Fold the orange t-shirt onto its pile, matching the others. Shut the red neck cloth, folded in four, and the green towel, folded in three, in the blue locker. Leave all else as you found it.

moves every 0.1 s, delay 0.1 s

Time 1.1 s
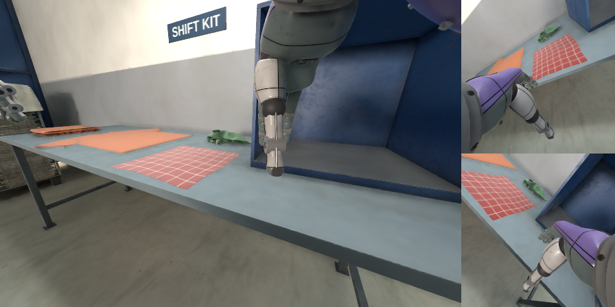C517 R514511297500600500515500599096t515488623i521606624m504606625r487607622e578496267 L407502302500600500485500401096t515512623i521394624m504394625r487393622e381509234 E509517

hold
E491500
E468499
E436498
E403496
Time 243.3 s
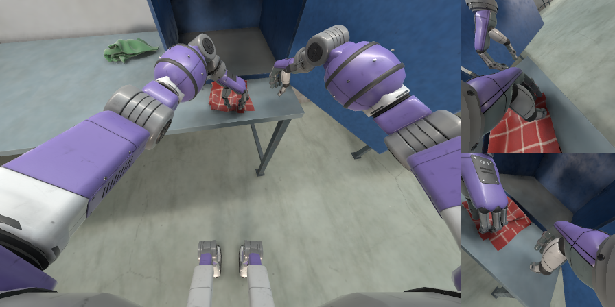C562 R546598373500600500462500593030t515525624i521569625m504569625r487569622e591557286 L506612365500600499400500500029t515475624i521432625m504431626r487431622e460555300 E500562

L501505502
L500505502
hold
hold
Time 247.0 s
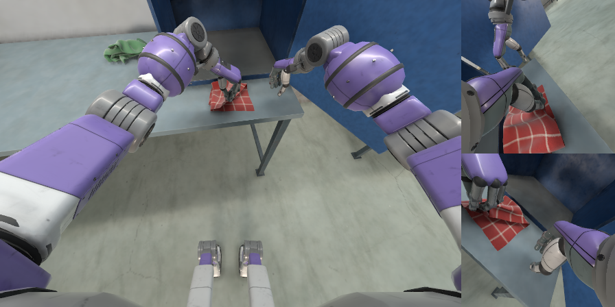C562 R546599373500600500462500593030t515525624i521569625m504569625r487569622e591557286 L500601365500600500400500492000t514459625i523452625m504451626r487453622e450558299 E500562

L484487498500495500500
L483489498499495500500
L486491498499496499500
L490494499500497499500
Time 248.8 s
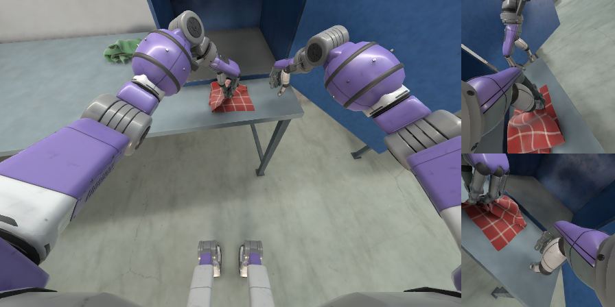C562 R546599373500600500462500593030t515525624i521569625m504569625r487569622e591557286 L501597365500600500402500482000t514459625i523452625m504451626r487453622e448559298 E500562

L514509502
L514509502501499499500
L514509502
L514511502500499499500
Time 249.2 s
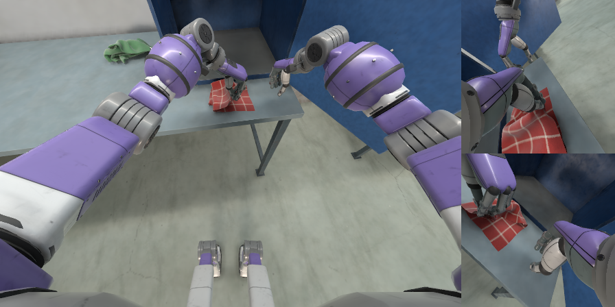C562 R546599373500600500462500593030t515525624i521569625m504569625r487569622e591557286 L507601366501600500402501482000t514459625i523452625m504451626r487453622e453559298 E500562

L514512502500499499500
L511512502501498499500
L508512502
L504513500500499499500
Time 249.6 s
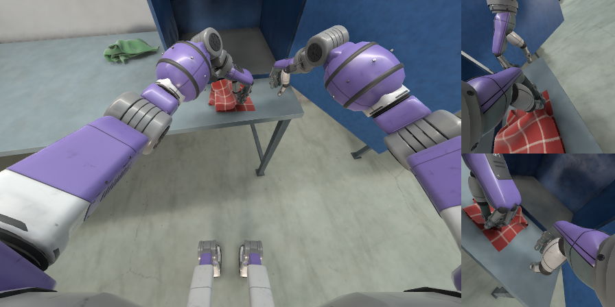C562 R546599373500600500462500593030t515525624i521569625m504569625r487569622e591557286 L513606367502600500402502480000t514459625i523452625m504451627r487453622e458559298 E500562

L501513500
L498513500
L498509500
L498505499
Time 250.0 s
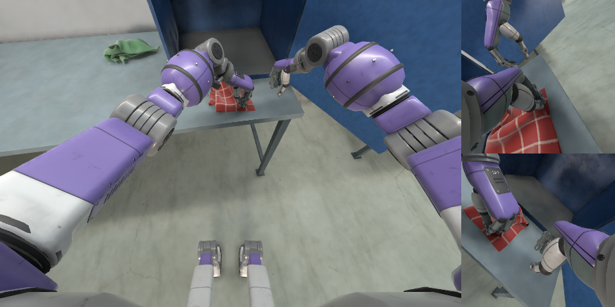C562 R546599373500600500462500593030t515525624i521569625m504569625r487569622e591557286 L513612367503600500402503479000t514459625i523452625m504451627r487453622e460559298 E500562

hold
hold
hold
R500500500500496500500t500503500r500499500 L497495500
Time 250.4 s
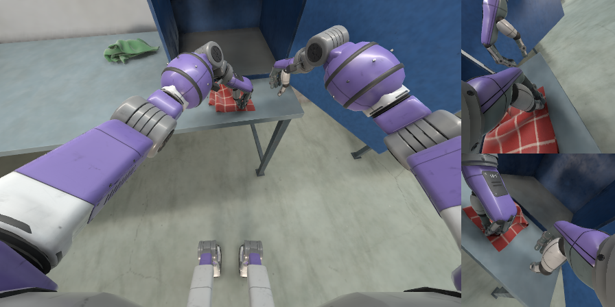C562 R546599373500600500462500593030t515525624i521569625m504569625r487569622e591557286 L513613367503600500402503479000t514459625i523452625m504451627r487453622e460560297 E500562

R499500500500492500500t501507499i500497500m500499500 L494488499500499500500
R498501499500488500500t500502500i500499500m501500500 L490482499500499501500
R496501498500484500500t500506499i500497500m500498500 L487478498500499501500
R495502498500483500500t499497500i500501500m500499500 L484477498500498501500
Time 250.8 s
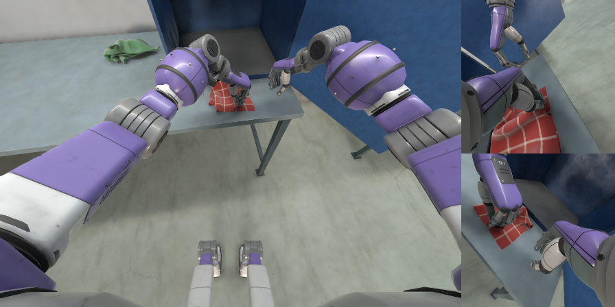C562 R545599373500600500449500586024t515529624i521567625m504569625r487568622e591557287 L510607367502600501402502478000t514459625i523452625m504451627r487453622e456561297 E500562

R493503498500483500500 L484480497499498501500
R493503497500483500500i500501500 L483483497499498501500
R492503497500483500500 L482485498499498501500e482498499
R488504496500482500500 L479486497500497500500e479499500
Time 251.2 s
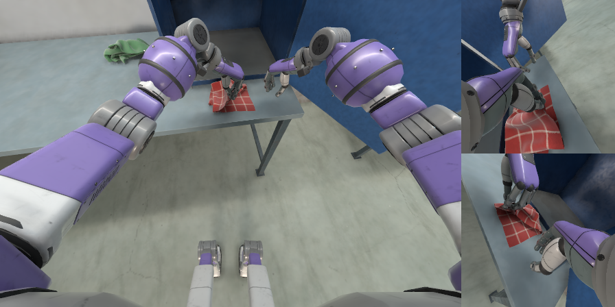C562 R542600372500600500429500570026t515526624i521568625m504568625r487568622e589556288 L502599365500600500403501475000t514459625i523452625m504451627r487453622e449561297 E500562

R485504496500482500500 L478487497500497500500
R482505496500483500500 L476488497500497500500
R481506496500483500500 L476489497499497500500
R479507495500482500500 L477491497499497500500
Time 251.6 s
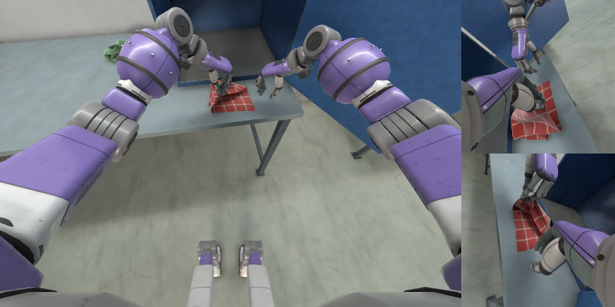C562 R535602370500600500413500549027t515526624i521568625m504568625r487568622e584556291 L493593364500600501404500471000t514458625i523452625m504451627r487453622e440562295 E500562

R479507496500483500500 L479492497500497500500
R480508496499484500500 L482495497500497500500
R481511496499484500500 L485497498500497500500
R482515497500486500500 L488499498
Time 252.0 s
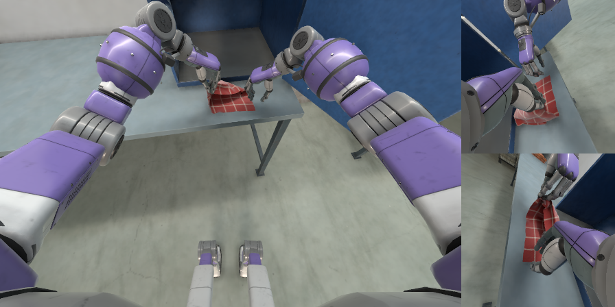C562 R526606368500600500403500525027t515526624i521568625m504568625r487568622e575556296 L484590363500600500406500466000t514458625i523452625m504451627r487453622e433562293 E500562

R485518498500489500500 L491500499
R488517498500492500500 L495500499
R492514498500494500500 L497500500
R496508499
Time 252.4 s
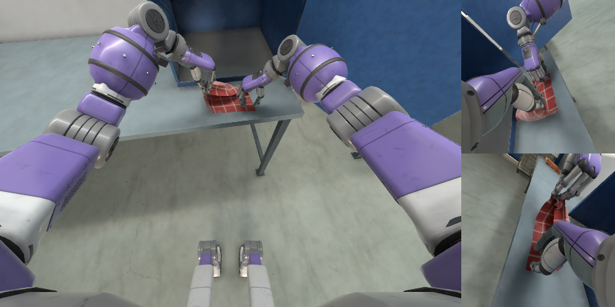C562 R520613367500600500401500510027t515526624i521568625m504568625r487568622e565556298 L481590362500600500406500465000t514458625i523452625m504451627r487453622e430563292 E500562

hold
R500500500
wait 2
R500503502
R500505503501500499500
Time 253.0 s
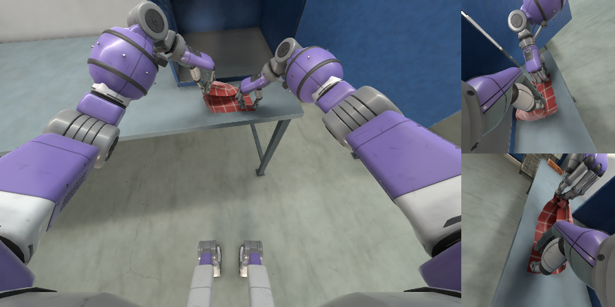C562 R520614367500600500400500509027t515526624i521568625m504568625r487568622e563556299 L480590362500600500406500465000t514458625i523452625m504451627r487453622e430562292 E500562

hold
R500501500
hold
hold
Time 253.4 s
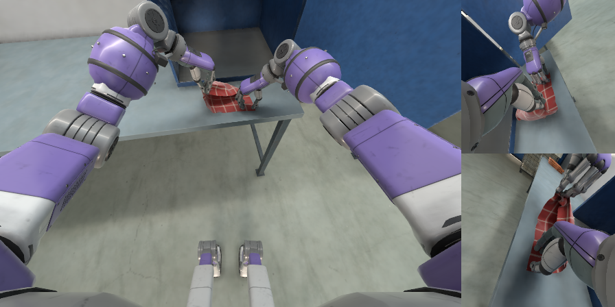C562 R520615368501600500400501509027t515526624i521568625m504568625r487568622e561555299 L480590362500600500406500465000t514458625i523452625m504451627r487453622e430562292 E500562

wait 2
R500501500
R500503500
R499503500
R500504500
Rt501502500r500496500
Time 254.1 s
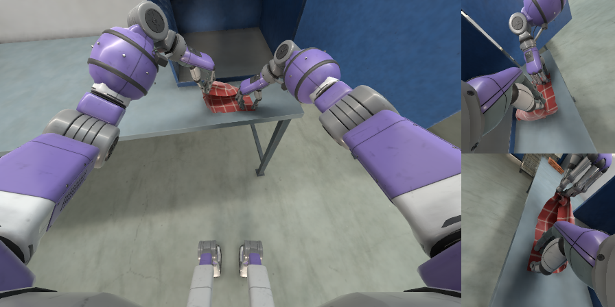C562 R520616368500600500400500509026t515526624i521567625m504568625r487568622e561556299 L481590362500600500406500465000t514458625i523452625m504451627r487453622e430563292 E500562

Rt501506499i500498500m500499500r500495500 L500500500
Rt501509498i500496499
R501503500m500498500
Rt500503500i500498500r500499500
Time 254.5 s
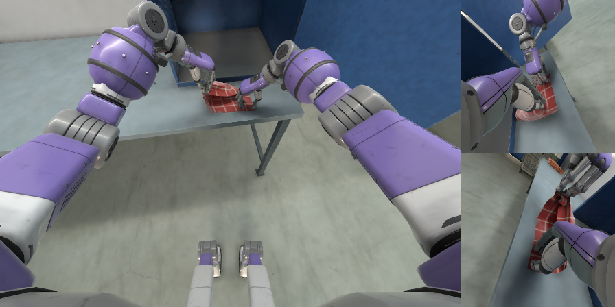C562 R519616368500600501400500509020t515531623i521566625m504566624r487564622e561556299 L481590362500600500406500465000t514458625i523452625m504451627r487453622e430563292 E500562

Rt500498501i500500501r500499500
R501503500t500497501i500501501r500498500
Rt500497501r500498500
Rr500498500
Rt500498501m500500501
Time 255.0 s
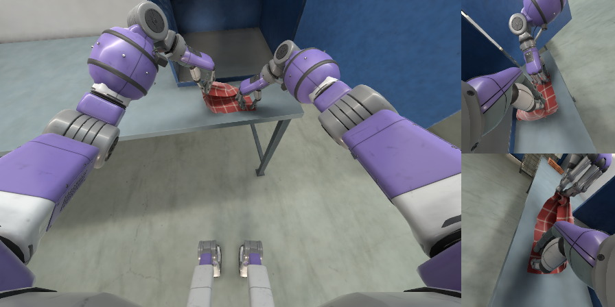C562 R519616368500600501400500509018t515531623i521563624m504565624r487561622e561555300 L480590362500600500406500465000t514458625i523452625m504451627r487453622e430563292 E500562

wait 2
Rr500499500
R500504500t500508498i500496500m500497500
R498503500t502523492i500488497m500493498
R497503500t504536482i499480492m501489496
R497503500t505533481i499479491m501489495r500498500
R496502500t504522487m500492497r500497500
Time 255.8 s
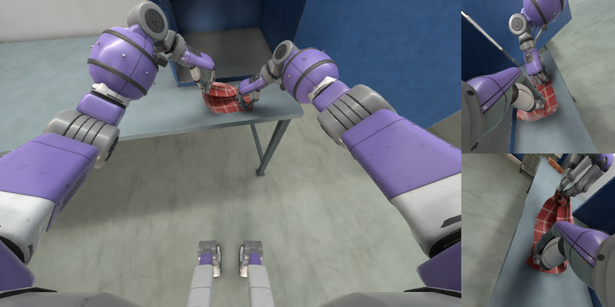C562 R518616368500600500400500509000t516549618i520555623m504558623r487560622e560555299 L480590362500600500406500465000t514458625i523452625m504451627r487453622e430563292 E500562

R495502500
R500500500t501484507i504504502m500504503r500498500
Rt501489507i504501502m500501503r500495500
Rt501490507m500500503r500495500
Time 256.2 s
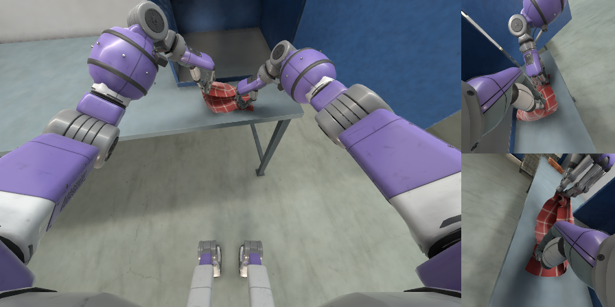C562 R517616368501600501400501509000t514550618i518557624m504555623r487557622e559555300 L480590362500600500406500465000t514458625i523452625m504451627r487453622e430563292 E500562

Rt500498503i501499501m500497501r500494500
R500502500t500503501i500497501m500496501r500494500
Rt500505500m500495500r500495500
Rt500505500i500496500m500495500
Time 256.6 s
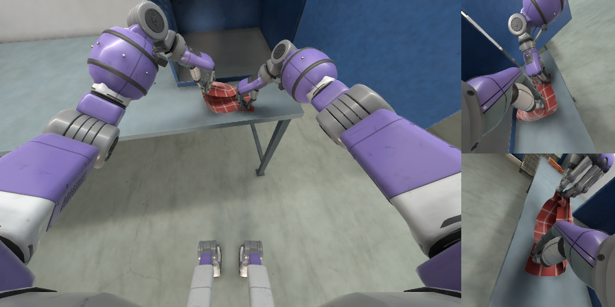C562 R518616368500600501400500509000t515542624i521556625m504554625r487550622e560555300 L481590362500600500406500465000t514458625i523452625m504451627r487453622e430563292 E500562

Ri500494500m500495500
Rm500495499
Ri500494499m500496500
Rt502516495i499493497m501496498
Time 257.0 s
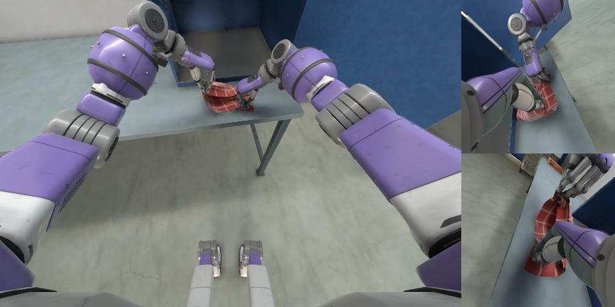C562 R517615368500600501400500509000t514542626i521552626m504549626r487547622e559555300 L481590362500600500406500465000t514458625i523452625m504451627r487453622e430563292 E500562

Rt504532486i498483492m501492495
Rt507545474i497475487m501488492
Rt507545472i497474486m501487492
Rt507541474i495476487
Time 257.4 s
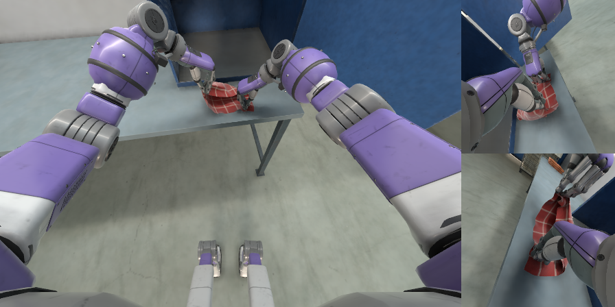C562 R518616368501600501400500509000t514549624i524550625m504548625r487547622e559555300 L480590362500600500406500465000t514458625i523452625m504451627r487453622e430563292 E500562

hold
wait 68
R501501500
R501497501500500501500
R500492501500500502500
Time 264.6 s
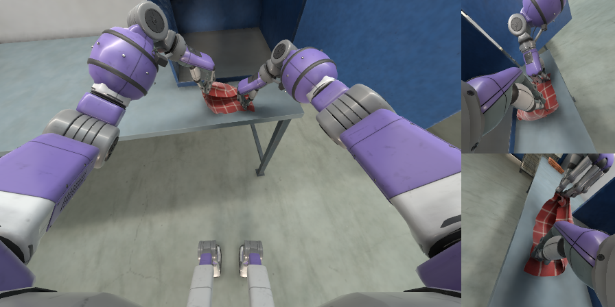C562 R518615368501600500400500509000t514551623i522550625m504548625r487547622e560555300 L480590362500600500406500465000t514458625i523452625m504451627r487453622e430563292 E500562

R500492501500500502500
hold
hold
Rt501496501i499501500m500502500r500502500
Rt501492501r500504500
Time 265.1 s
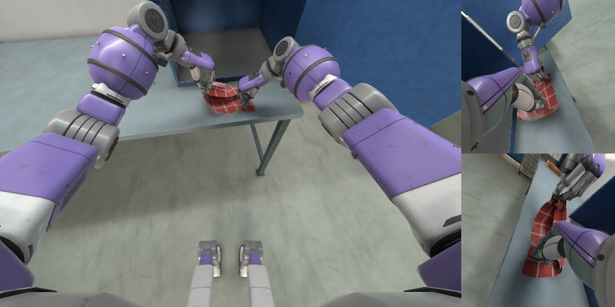C562 R518613368498600500400498509000t514551623i522550625m504548625r487547622e560555300 L480590362500600500406500465000t514458625i523452625m504451627r487453622e430563292 E500562

hold
Rt503511494i498488495m500496498
Rt505529484i497478490m501491495
R499501501500499501500t505524487i498483492m501495496r500502500
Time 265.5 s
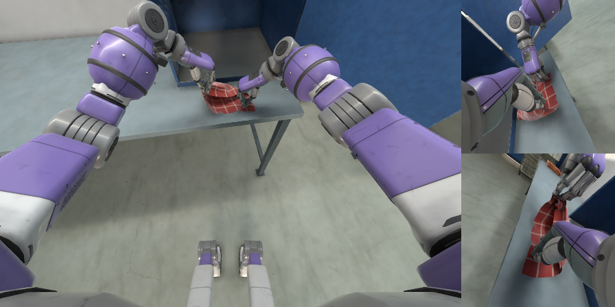C562 R518613368498600500400498509000t514547623i521552626m504549625r487551622e560555300 L480590362500600500406500465000t514458625i523452625m504451627r487453622e430563292 E500562

R498503503500497503500t503503497i499500499m500507500r500509500
R497503503500497503500t502478502i500518501m500518501r500521501
Rt501469503i500520501m500522501r500518500
Ri500516500m500518501r501510499
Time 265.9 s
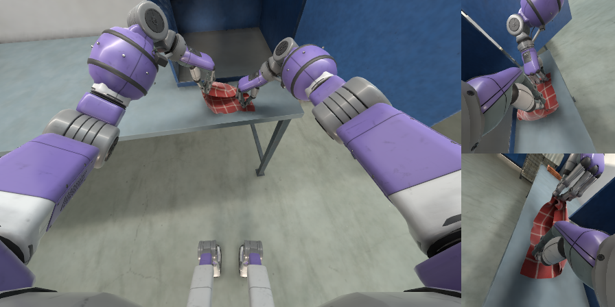C562 R517614369495600500400495505000t514548621i521555626m504555624r487560622e556553301 L480590362500600500406500465000t514458625i523452625m504451627r487453622e430563292 E500562

R501500500500500500500t500485501i499511499m500510500r500507499
hold
hold
Ri500501500r500501500
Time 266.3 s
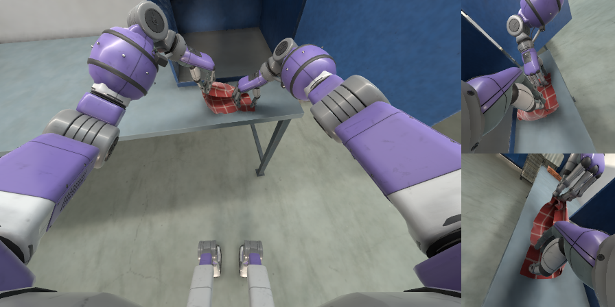C562 R517614369495600500400495505038t515520625i521573625m504574625r488573622e556552301 L480590362500600500406500465000t514458625i523452625m504451627r487453622e430563292 E500562

hold
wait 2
R500502500
R500503500
R500502500
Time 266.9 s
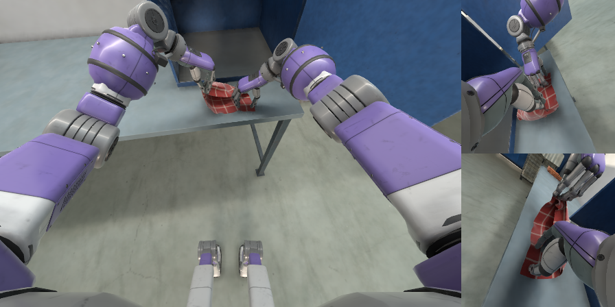C562 R517615369495600500400495505040t515520625i521574625m504574625r487575622e555552301 L480590362500600500406500465000t514458625i523452625m504451627r487453622e430563292 E500562

R500501500
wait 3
R499501500
R499503500
R500504500
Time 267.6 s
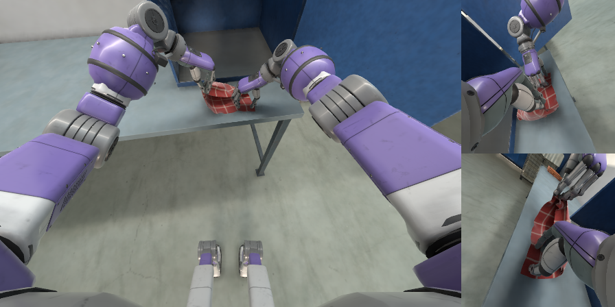C562 R517615369495600500400495505040t515520625i521574625m504574625r487575622e555552301 L480590362500600500406500465000t514458625i523452625m504451627r487453622e430563292 E500562

hold
R500504499
hold
hold
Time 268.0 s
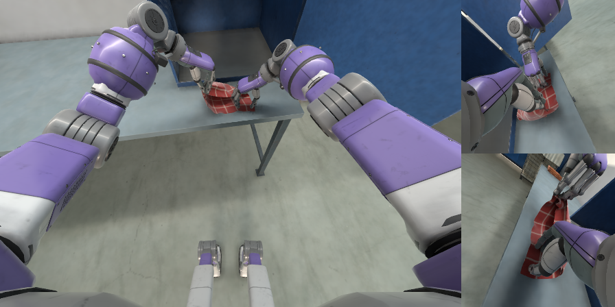C562 R516615369495600500400495505040t515519624i521574625m504574625r487575622e554552302 L480590362500600500406500465000t514458625i523452625m504451627r487453622e430563292 E500562

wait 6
Rt500505500i500495500m500495500r500495500
hold
R499503499i500495500m500495500r500495500
R498503499t500505500i500495500m500495500r500495500
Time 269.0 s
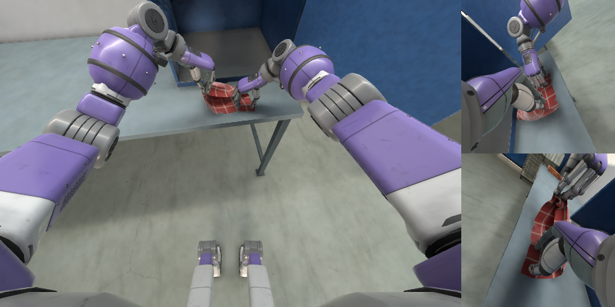C562 R517615369496600500400496505034t515521624i521571625m504571625r487571622e554552302 L480590362500600500406500465000t514458625i523452625m504451627r487453622e430563292 E500562

R498504499t500505500i500495500m500495500r500495500
Ri500495500m500495500r500495500
Rt500505500i500495500m500495500r500495500
Rt500505500i500495500m500495500r500495500
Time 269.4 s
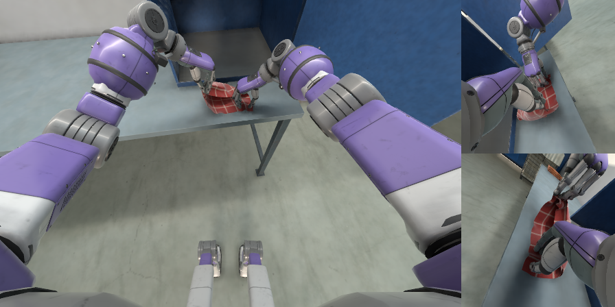C562 R516615369495600500400495505025t515525625i521565625m504565625r487565622e554552302 L480590362500600500406500465000t514458625i523452625m504451627r487453622e430563292 E500562

R499503499t500505500i500495500m500495500r500495500
Rt500506500i500495500m500495500r500495500
R500504499t500505500i500495500m500495500r500495500
Rt500506500i500495500m500495500r500495500
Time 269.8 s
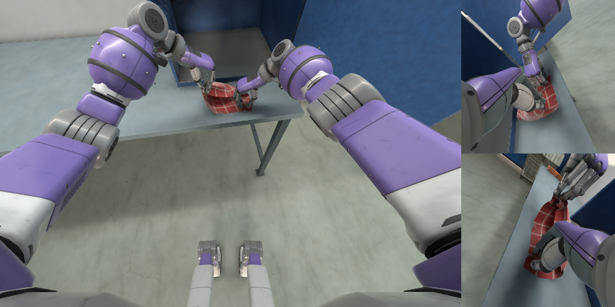C562 R516615369495600500400495505014t515530625i521559625m504559625r487559622e554552302 L480590362500600500406500465000t514458625i523452625m504451627r487453622e430563292 E500562

Rt500506500i500495500m500495500r500495500
Rt500506500i500494500m500495500r500495500
Rt500506500i500494500m500495500r500494500
Rt500507500i500493499m500494500r500494500
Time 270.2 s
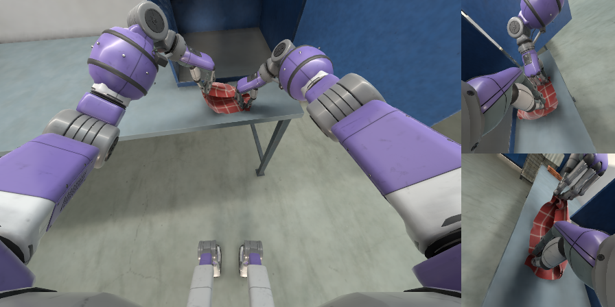C562 R516615369495600500400495505002t515536625i521553626m504553626r487553622e554552302 L480590362500600500406500465000t514458625i523452625m504451627r487453622e430563292 E500562

Rt500508499m500494499r500495500
Rt502520493i499488495m501494497
Rt505536482i497479490m501490494
Rt507547471i496472485m501486491
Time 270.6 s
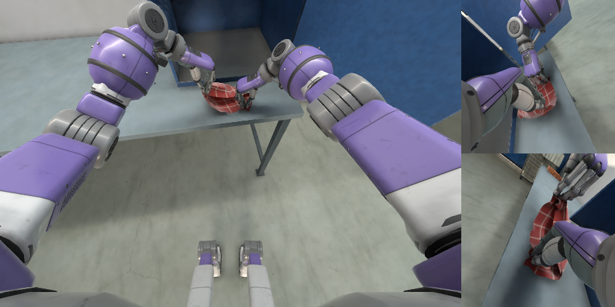C562 R516615369495600500400495505000t514537626i521550626m504550626r487547622e554552302 L480590362500600500406500465000t514458625i523452625m504451627r487453622e430563292 E500562

Rt507546472
R501504499
Rm500486492
hold
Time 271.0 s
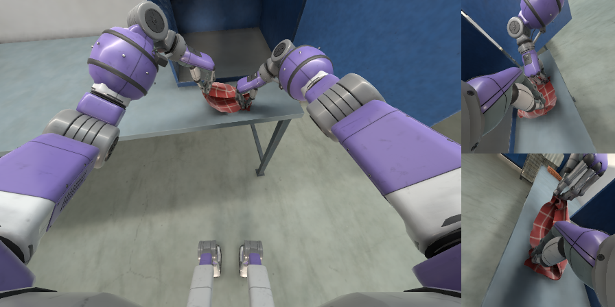C562 R516615369495600501400495505000t515539625i522549625m506549626r487547622e553552302 L480590362500600500406500465000t514458625i523452625m504451627r487453622e430563292 E500562

R501503499
R501498499i496473485 L499498500
R501489499 L498496500
R501477499 L496492499
R502468499500499499500 L494488498
